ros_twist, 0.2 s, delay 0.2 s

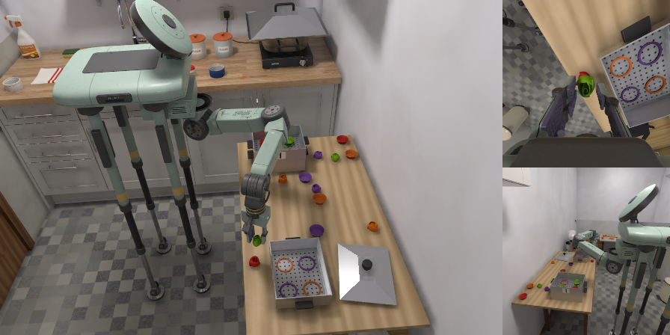R 434 -509 251, 0 0 -100, 90 -45 0, 35. Base. Camera 422 -1345 1311, 1 75 -66, 100 -5 -4

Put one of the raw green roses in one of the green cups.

twist: {linear: {x: 0.000, y: 0.000, z: 0.000}, angular: {x: 0.00, y: 0.00, z: 0.00}}
gripper: {position: 0.033}
cmd_vel: {linear: {x: 0.000, y: 0.003}, angular: {z: 0.00}}
